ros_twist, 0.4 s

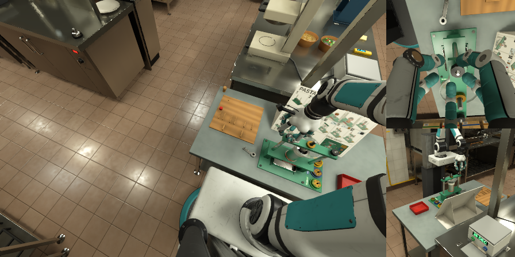R 441 -42 300, 0 -1 -100, 52 -86 1, 39, tips 0 -28 147, 26 -9 146, 16 22 147, -16 23 146, -27 -8 147. Base. Camera 0 213 890, 43 19 -88, 41 -91 0

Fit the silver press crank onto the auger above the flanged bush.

twist: {linear: {x: -0.017, y: 0.034, z: -0.002}, angular: {x: 0.01, y: 0.01, z: 0.72}}
gripper: {position: 0.039}
thumb: {thumb_x: 0.000, thumb_y: 0.000, thumb_z: 0.000}
index: {index_x: 0.000, index_y: 0.000, index_z: 0.000}
middle: {middle_x: 0.000, middle_y: 0.000, middle_z: 0.000}
ring: {ring_x: 0.000, ring_y: 0.000, ring_z: 0.000}
little: {little_x: 0.000, little_y: 0.000, little_z: 0.000}
cmd_vel: {linear: {x: 0.000, y: 0.000}, angular: {z: 0.000}}
